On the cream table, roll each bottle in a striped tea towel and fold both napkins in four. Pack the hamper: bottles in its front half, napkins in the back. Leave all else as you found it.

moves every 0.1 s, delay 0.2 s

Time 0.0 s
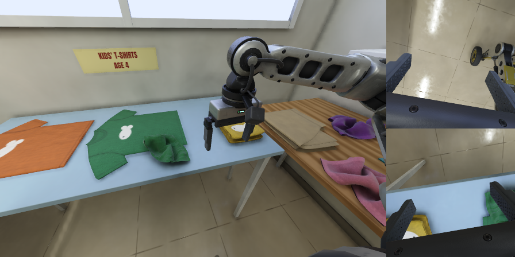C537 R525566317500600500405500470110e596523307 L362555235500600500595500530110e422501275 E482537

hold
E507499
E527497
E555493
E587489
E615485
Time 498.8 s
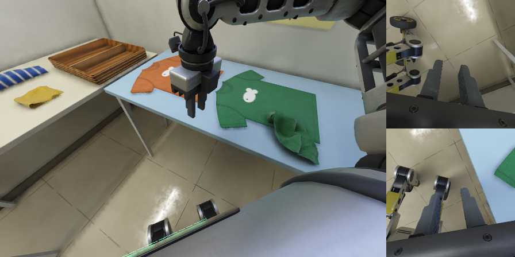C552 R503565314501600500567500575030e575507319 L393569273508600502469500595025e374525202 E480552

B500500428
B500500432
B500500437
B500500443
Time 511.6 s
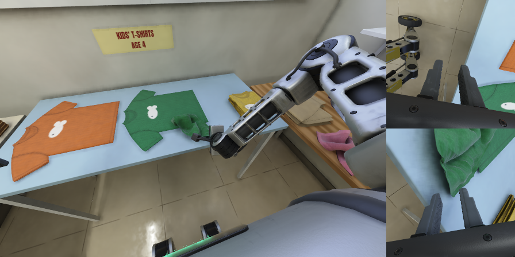C549 R522621341494571570495429571027e572531320 L395570277508600502474500596025e373527207 E483549

R501503502e493498501
R501504501e493499501
R500504502e494500501
R500503502e497502500
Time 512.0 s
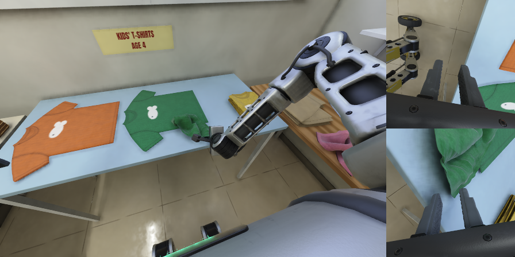C549 R522622342494571571495429570027e569529321 L395570277508600502474500596025e373527207 E483549

R500503501
R501503501
R500500500
hold
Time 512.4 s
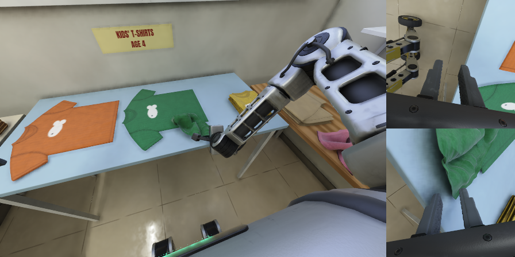C549 R522622343494571570495429571026e569529321 L395569277508600502474500596025e373526207 E483549

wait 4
R500500501
R500500503e505503499
R499500505e505504499
R498500506e505504499
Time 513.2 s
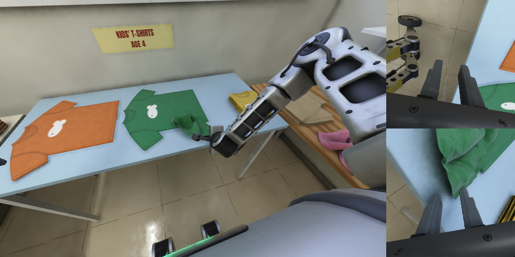C549 R522622343494571570495429571027e570529321 L395569277508600502474500596025e373526207 E483549

R497500508e505505499
R497501508e505506498
R497500509e503503499
R497500509e504503499
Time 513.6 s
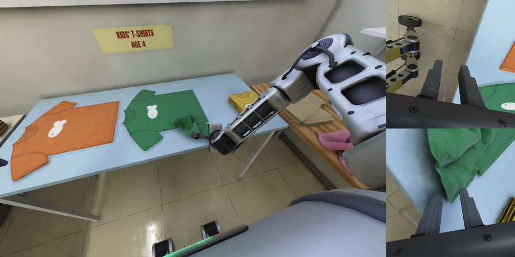C549 R521622346495571570495429571027e572531320 L395569277508600502474500596025e373526207 E483549

R498500510e506506498
R501500508e507504498
R503499506e508505497
R503499505e508505497
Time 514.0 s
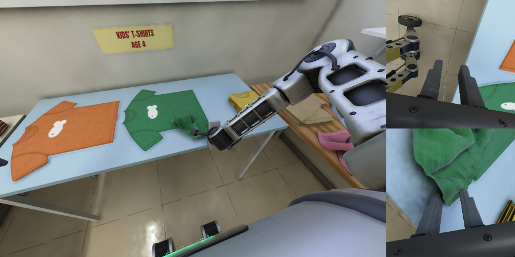C549 R520623350495571570495429571027e574533320 L395570277508600502474500596025e373526207 E483549

R503500504e508505497
R502500503e505504498
Re504504498
R501500500
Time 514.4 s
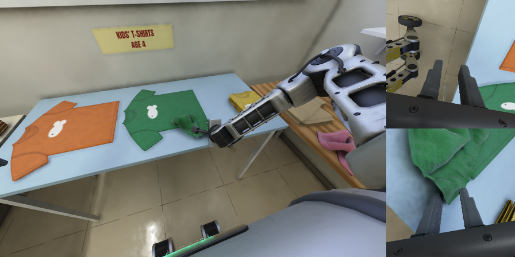C549 R522622352494571570495429571027e577535319 L395569277508600502474500596025e373526207 E483549

hold
hold
hold
R500499500498500499500
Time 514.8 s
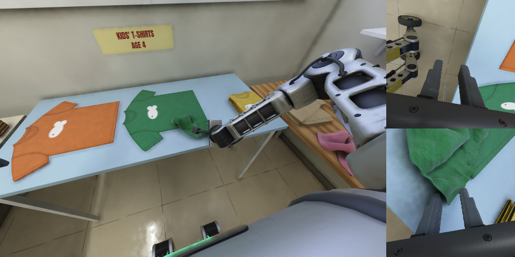C549 R522623352494571570495429571027e578536318 L395570277508600502474500596025e373527207 E483549

R500499500496499499500e506500498
R500498500494498499500
R501497500491497498505e513498495
R501496501489496498500e512496495
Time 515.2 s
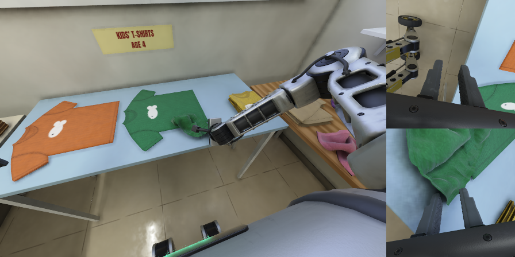C549 R522622352495575566493434574027e580535318 L395569277508600502474500596025e373526207 E483549

R503497500487496497500e512495495
R503495501486496497500e509495496
R503496501485496497504e507495497
R502497501486496497500
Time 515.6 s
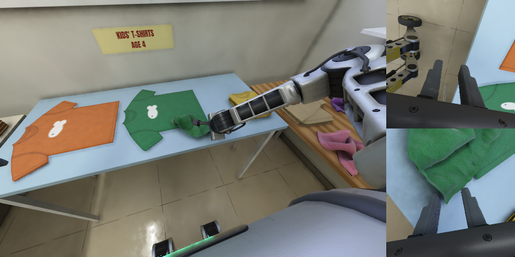C549 R523621352494586550486449585032e585533315 L395570277508600502474500596025e373527207 E483549

R501498501486496498500
R501501502485496497500
R501502503486497497500
R500503503486497497500
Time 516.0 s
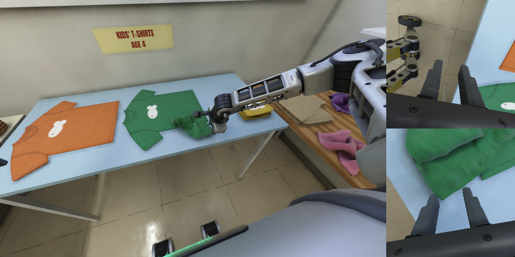C549 R524620353496595530479470593036e584530316 L395570277508600502474500596025e373526207 E483549

R500504503485497497500
R501505503485497498500
R501506502487497498500
R500507501492498498500
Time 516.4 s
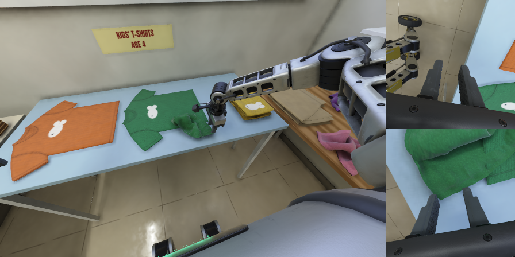C549 R524621354499600508474492596036e579531318 L395570277508600502474500596025e373526207 E483549

R500509501496499499500
R500507501
R500505500
hold
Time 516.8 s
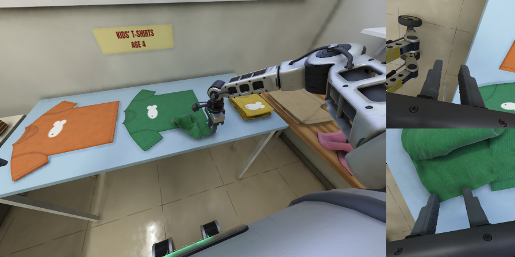C549 R524625355500600500472500596036e576534319 L395570277508600502474500596025e373526207 E483549

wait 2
R500501500
R500502500
R500503500
R500503500
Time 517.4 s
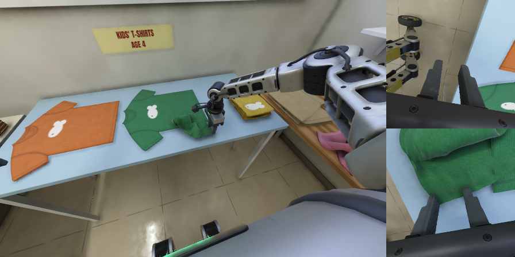C549 R524625355500600500472500596036e575535319 L395570277508600502474500596025e373526207 E483549

R500504500
R500504500
R500504499
hold
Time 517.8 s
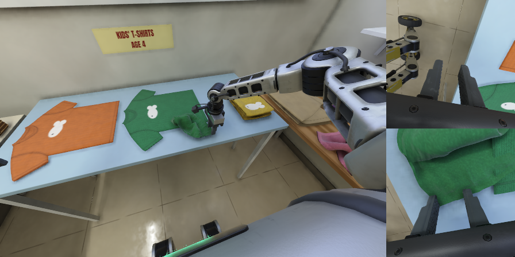C549 R524627355500600500472500596036e575535319 L395570277508600502474500596025e373526207 E483549

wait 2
R501504500500500500495
hold
R500504500500500500490
R500504501
R500504501500500500490
R501504501500500500496
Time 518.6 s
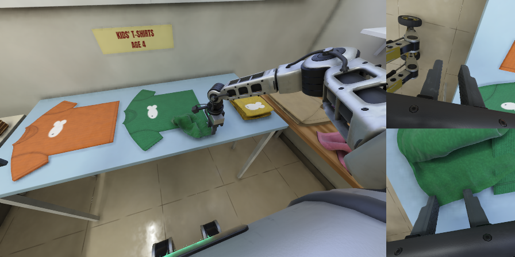C549 R524627355500600500472499596036e575536320 L395570277508600502474500596025e373527207 E483549

R501504501500500500490
hold
R500504501500500499497
hold
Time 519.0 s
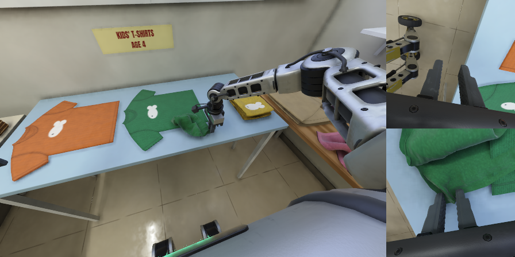C549 R524627356499600500472499596017e575536320 L395570277508600502474500596025e373527207 E483549

R501504501500500500496
R501504501
R501505501499501500497
hold
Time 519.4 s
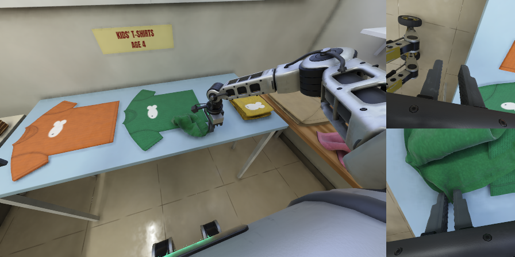C549 R523627356500600501471499596010e574536320 L395570277508600502474500596025e373527207 E483549

R501504501500500499500
hold
R501505501500500500495
hold
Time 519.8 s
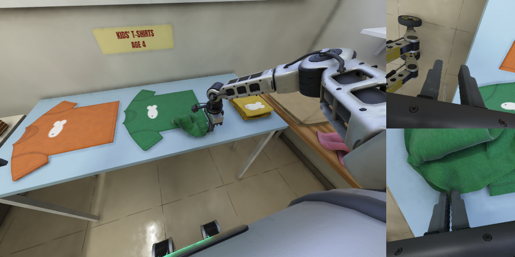C549 R523627357500600500472500596005e574536320 L395570277508600502474500596025e373527207 E483549

hold
R501504500
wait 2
R500500500
R500498501
R499493501
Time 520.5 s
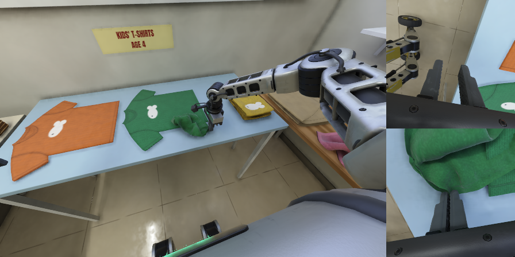C549 R523627357500600500472500596002e574536320 L395570277508600502474500596025e373527207 E483549

R497487501
R495483500
R495481500
R495480501
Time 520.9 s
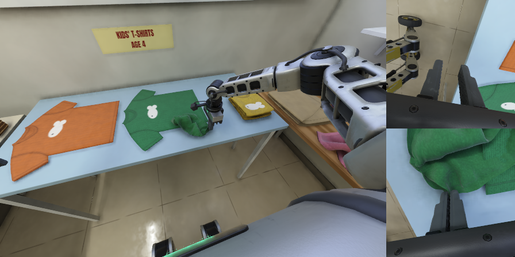C549 R522623357500600500472500596002e574534320 L395569277508600502474500596025e373526207 E483549

R494480501
R493480501500500499500
R493480501
R493480501
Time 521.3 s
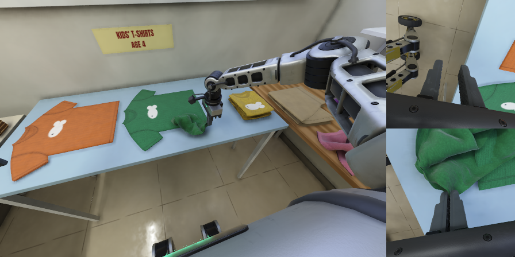C549 R520614357500600500472500596002e574529320 L395569277508600502474500596025e373526207 E483549

R492481501
R492482502
R492482503
R491481503
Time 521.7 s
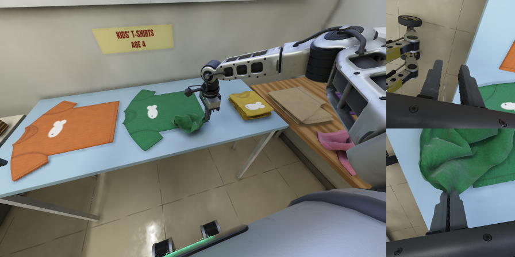C549 R516605358501600500472500596002e572526320 L395570277508600502474500596025e373526207 E483549

R491481502
R491482502
R491482502
R491482502
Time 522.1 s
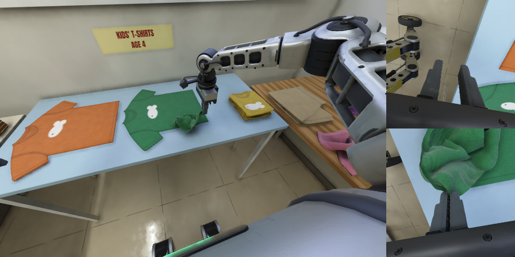C549 R513597359501600500472500596002e570522320 L395570277508600502474500596025e373526207 E483549

R491481503e492490500
R491481503e491489500
R491482502
R492484502
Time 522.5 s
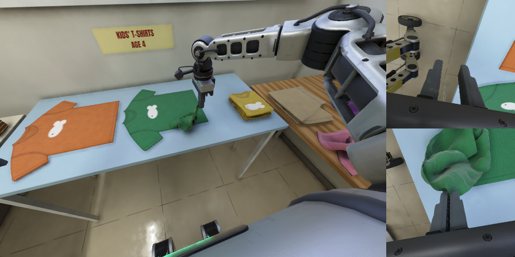C549 R508588360501600500472500596002e566518321 L395570277508600502474500596025e373526207 E483549

R494487502
R495490501
R497493501
R499497500
